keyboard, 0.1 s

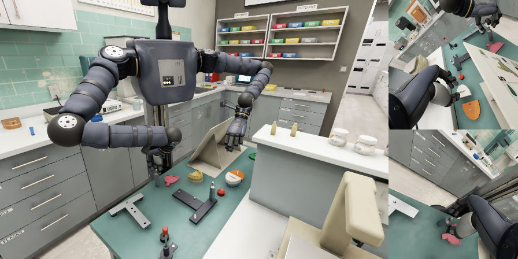R -163 475 659, 0 100 0, -70 -1 71, 28, tips 15 25 124, 23 68 125, 6 68 126, -10 40 66, -22 39 60. L 169 395 721, 0 100 0, 51 0 86, 16, tips 15 -31 124, 24 -62 126, 7 -62 126, -10 -40 66, -21 -39 59. Base. Camera 566, 0 39 92, 100 -1 0

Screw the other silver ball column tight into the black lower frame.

R> f7
